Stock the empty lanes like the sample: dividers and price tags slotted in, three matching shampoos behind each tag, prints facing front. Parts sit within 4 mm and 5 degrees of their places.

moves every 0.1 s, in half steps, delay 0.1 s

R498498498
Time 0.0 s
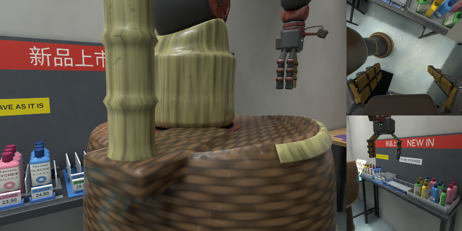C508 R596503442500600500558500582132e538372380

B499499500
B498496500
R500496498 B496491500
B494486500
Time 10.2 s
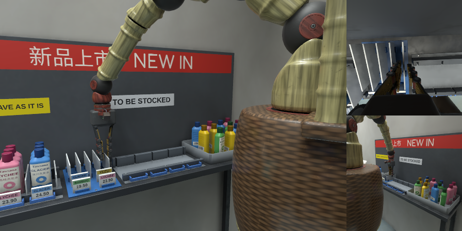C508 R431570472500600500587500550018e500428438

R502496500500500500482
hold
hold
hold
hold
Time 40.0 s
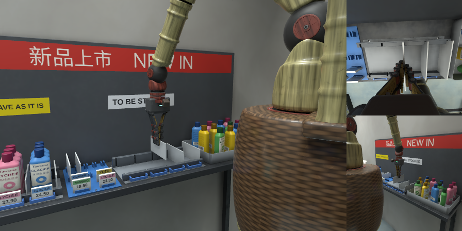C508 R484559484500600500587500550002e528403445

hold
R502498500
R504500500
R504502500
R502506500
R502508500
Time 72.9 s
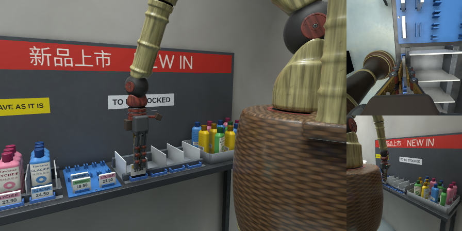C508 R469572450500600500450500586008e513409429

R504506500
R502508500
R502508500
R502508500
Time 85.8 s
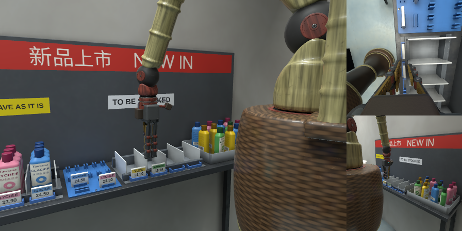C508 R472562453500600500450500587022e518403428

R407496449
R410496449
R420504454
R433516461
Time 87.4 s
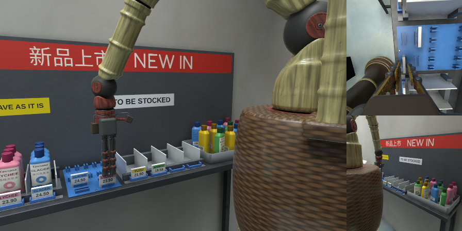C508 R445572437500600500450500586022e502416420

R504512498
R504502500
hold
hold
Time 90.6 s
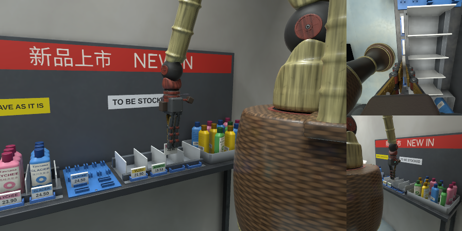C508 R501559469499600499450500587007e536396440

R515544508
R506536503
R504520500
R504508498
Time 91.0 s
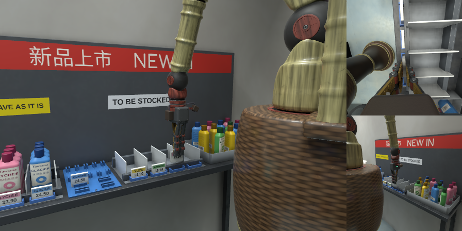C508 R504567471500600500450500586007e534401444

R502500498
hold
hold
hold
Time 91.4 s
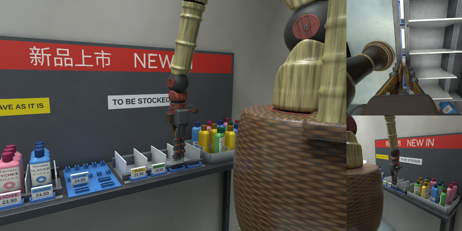C508 R504568471500600500450500586007e534402444

R502498500
R502498500
hold
R502500498
R502504498
R502508498
R502508500
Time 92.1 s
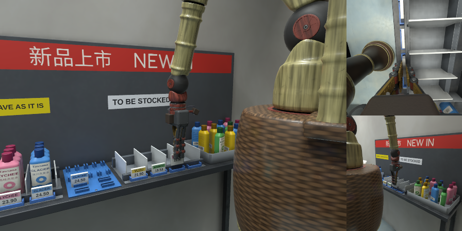C508 R504569471500600500450500586007e533403445

R502508500
R502506500
R502506498
R502506498
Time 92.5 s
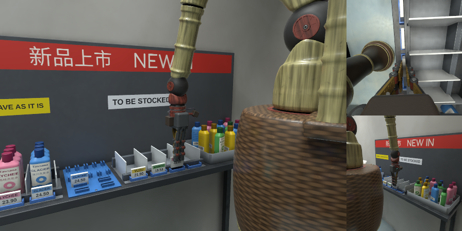C508 R504572471500600500450500586007e532405445

R502508498
R502508500
R502508500
R502506500
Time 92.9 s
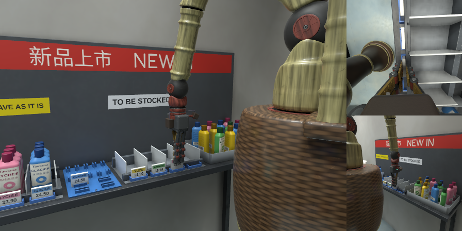C508 R504574471500600500450500586007e531407446

R502506500
R502506500
R502506498
R502504498
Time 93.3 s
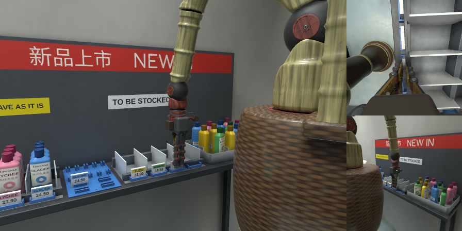C508 R504576471500600500450500587007e530408447

R502496498
hold
R502498500
hold
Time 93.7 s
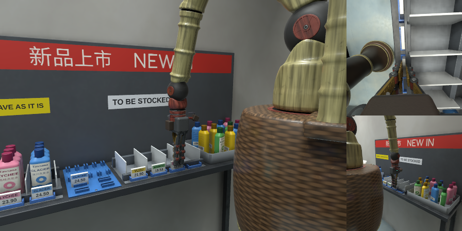C508 R504576471500600500450500586007e531408447

hold
hold
R502498498500500500514
hold
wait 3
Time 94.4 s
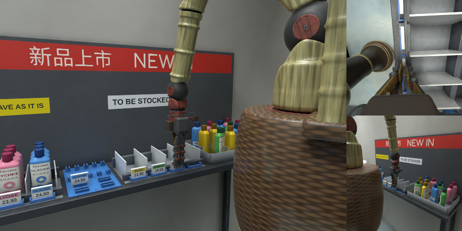C508 R504576471500600500450500587008e530408447

hold
R502496500
hold
R502488500
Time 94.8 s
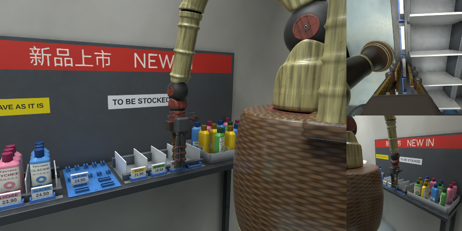C508 R504576471500600500450500587022e531408447

R502468498
R494446495
R477434490
R454440479
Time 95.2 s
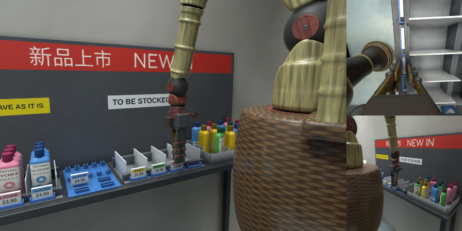C508 R503568470500600500450500587022e533401443

R426462471
R407484465
R401498460
R401498460
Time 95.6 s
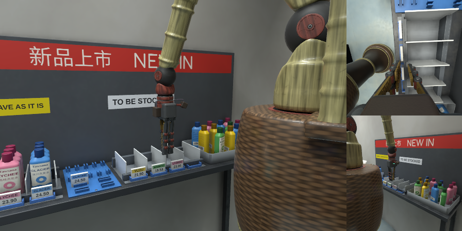C508 R490562465500600500450500587022e528400437

R405498461
R405496461
R405496461
R403496460
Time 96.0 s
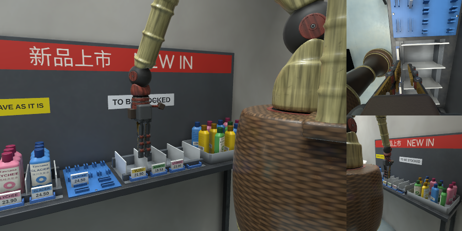C508 R469562457501600500450500587022e518404431

R403496462
R403498462
R405498463
R405496463
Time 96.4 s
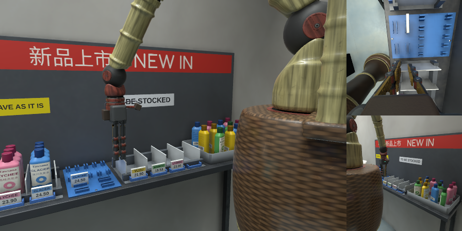C508 R445562447501600500450500586022e505412423

R405496463
R411502465
R426512471
R448522479
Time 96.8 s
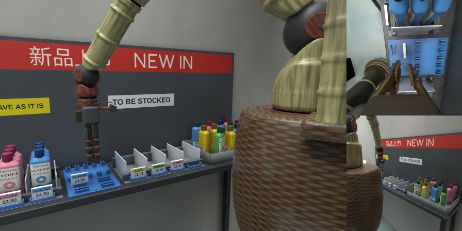C508 R427562440501600500450500586022e498418420

R473526487
R492522497
R504512500
hold
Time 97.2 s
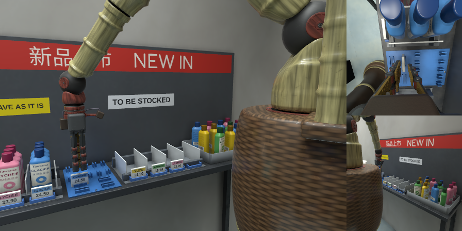C508 R419568437501600500450500586022e493426418

hold
hold
hold
R504512498
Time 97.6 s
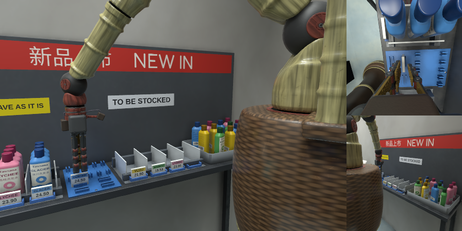C508 R420569437500600500450500586022e493426418

R506526497
R506532497
R502524500
R502512500
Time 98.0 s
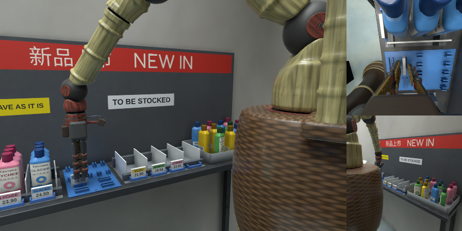C508 R420574437500600500450500586022e492429418

hold
hold
hold
R504496500500500500478
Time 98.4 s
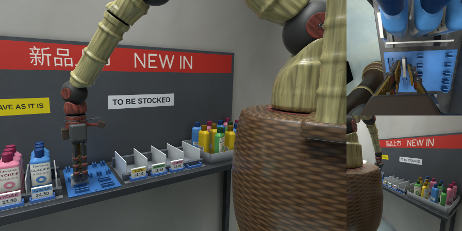C508 R420576437500600500450500586022e491430418

hold
hold
hold
hold
hold
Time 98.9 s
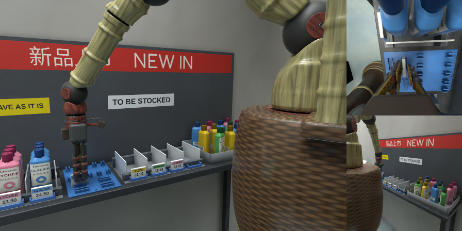C508 R420576437500600500450500586010e491431419

hold
hold
hold
hold
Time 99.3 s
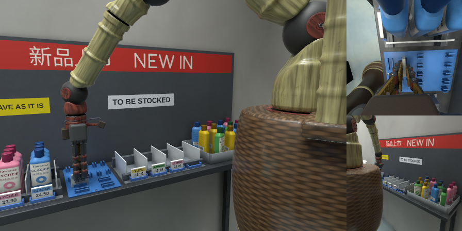C508 R420576437500600500450500586008e491431419

R504492500
R504474500
R504450500
R508422503
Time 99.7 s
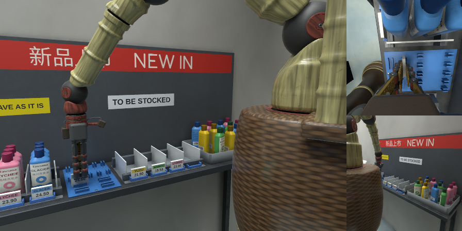C508 R420574437500600500450500586007e492429418

R517408508
R544420518
R573444531
R595472539
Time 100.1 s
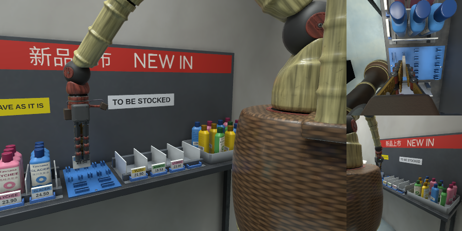C508 R426557439500600500450500586007e501413419

R598488544
R602498544
R602498544
R604496544
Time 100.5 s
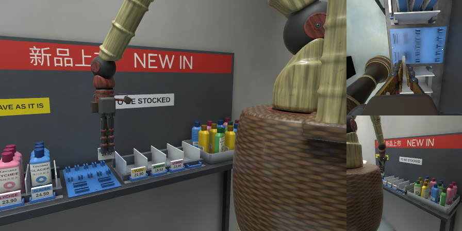C508 R447555448499600500450500587007e512404425

R604496544
R602496544
R604498542
R602496544
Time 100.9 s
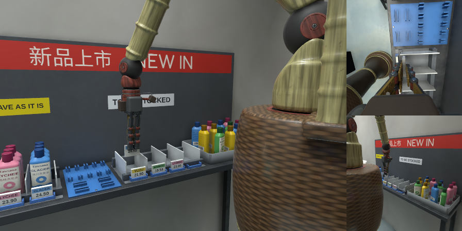C508 R465555456499600500450500586007e520400429

R602496544
R602496544
R604498544
R602498544
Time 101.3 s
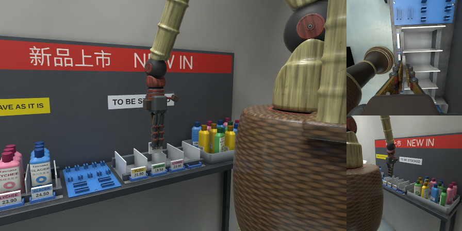C508 R486555466499600500450500586007e530395435

R602498544
R598500542
R594504541
R581516536
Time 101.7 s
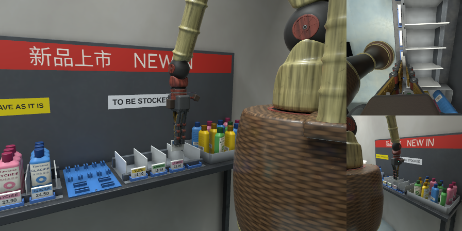C508 R507555475499600499450500586007e541393441

R564530528
R541542516
R521544508
R508536503
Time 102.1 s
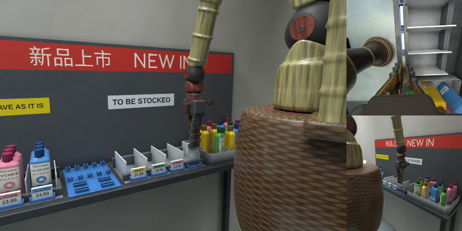C508 R522563481500600499450501587007e546398450

R502526498
R500512496
R500502498
R500498500
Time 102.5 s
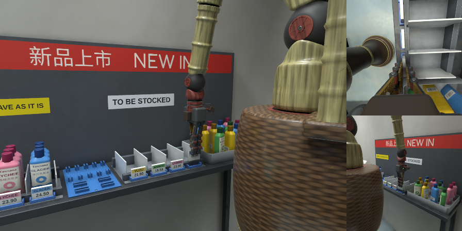C508 R522568481500600500450500586007e544401452

R502500498
hold
hold
hold
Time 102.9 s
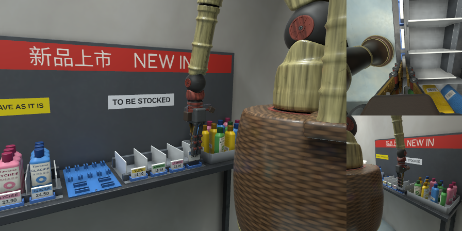C508 R522568481500600500450500587007e544401452

hold
hold
R500496498
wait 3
R502498498
R502500496
R502502496
R502504498
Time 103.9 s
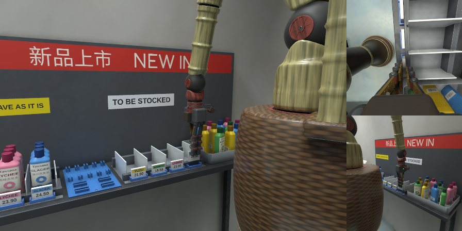C508 R522569481500600500450500587007e544402452

R502506498
R502508498
R500508498
R500506498
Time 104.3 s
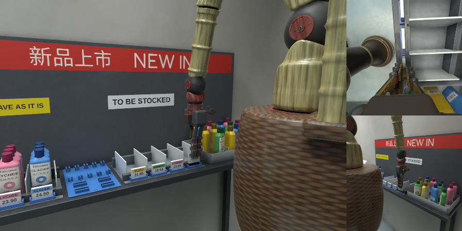C508 R522571481500600500450500587007e543403453

R502506498
R502508498
R502508498
R502508498
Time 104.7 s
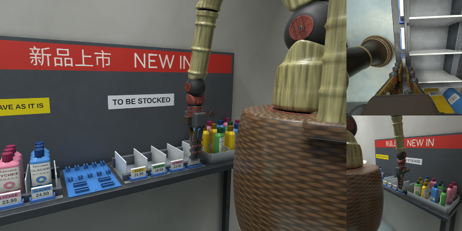C508 R522573481500600500450500587007e543405454

R502506498
R500506498
R500506498
R500508498
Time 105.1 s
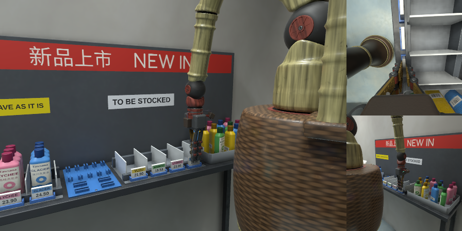C508 R522575481500600500450500587007e542407455

R502506498
hold
R502496498
hold
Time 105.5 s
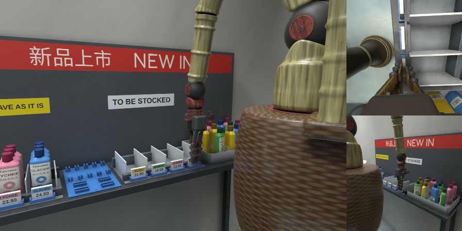C508 R522576481500600500450500587007e542407455

hold
hold
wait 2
R502498498500500500530
hold
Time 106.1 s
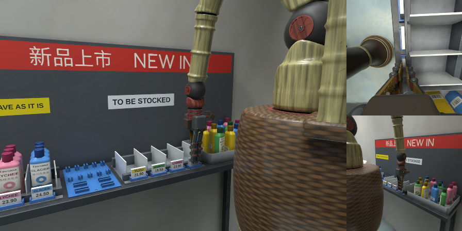C508 R522576481500600500450500587007e542407455

hold
hold
hold
hold
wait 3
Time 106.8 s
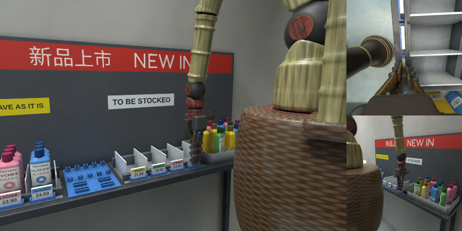C508 R522576481500600500450500587017e542407455

hold
R500496498
hold
R500488498
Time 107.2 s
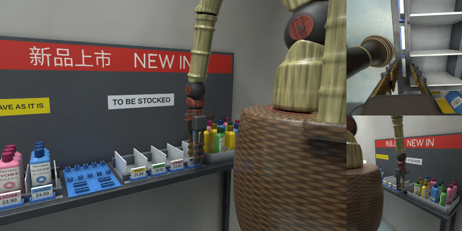C508 R522576481500600500450500587038e542407455

R502468498
R502444500
R502420500
R504406504
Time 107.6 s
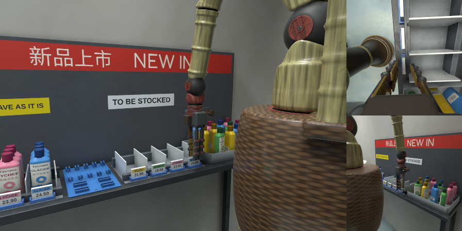C508 R522570481500600500450500586038e544402452

R507396513
R511400527
R517408548500498500500
R526426567498496500500
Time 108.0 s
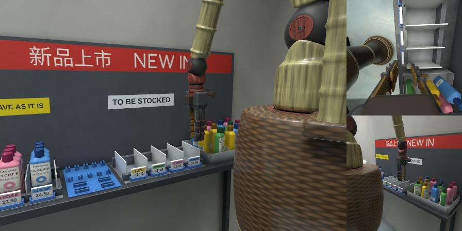C508 R524548485500600500450499586038e554386443

R532452585498494500500
R537478596500494498500
R539492600500494498500
R537498594
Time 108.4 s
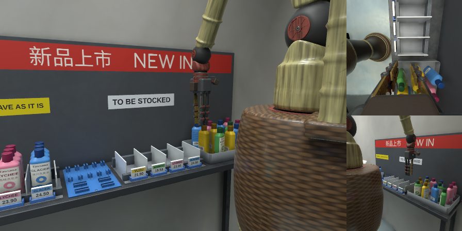C508 R530539503500600500446500584038e559387450

R534500582502496500500
R528504561502496500500
R517508536
R507512515502498498500
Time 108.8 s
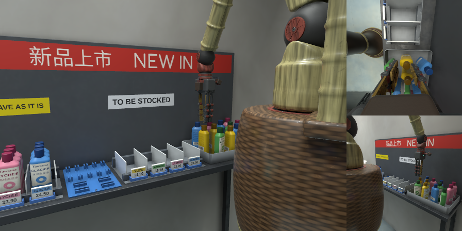C508 R537540520499600499444500583038e562391458

R502508502
hold
hold
hold
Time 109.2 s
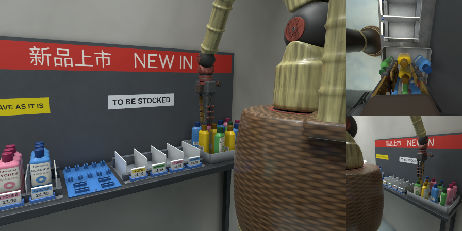C508 R537542521500600500443500582038e562392459

R500516498
R500534498
R498540498
R498528500
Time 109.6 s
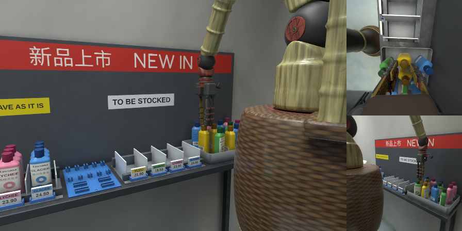C508 R537547521500600500443501582038e560396462

R500514496
hold
hold
hold
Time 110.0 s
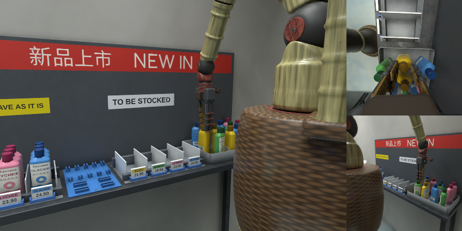C508 R537550521500600500443500582038e560397463

hold
hold
R500496498500500500481
hold
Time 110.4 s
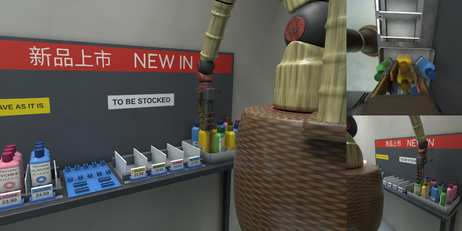C508 R537550521500600500443500582038e560397463

hold
hold
hold
hold
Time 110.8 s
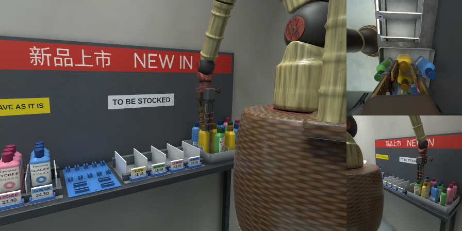C508 R537550521500600500443500582032e560397463

hold
hold
hold
R500498496502500500492
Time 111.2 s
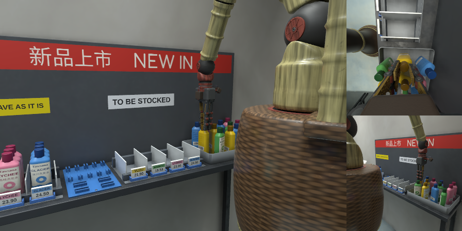C508 R537550521500600500443500582026e560397463

R500486496
R500464498
R500434498
R500410498500502500500
